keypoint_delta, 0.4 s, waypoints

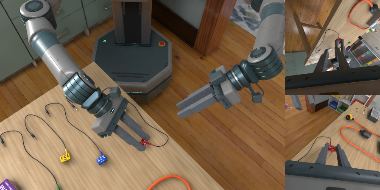R 9 759 280, 68 64 -36, -37 -13 -92, 29. L 126 679 352, -76 62 -21, -5 -38 -92, 30. Camera 812, 1 86 51, 100 -1 0

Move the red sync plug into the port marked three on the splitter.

R512529485485496462499509518 L505496501500501501500501501
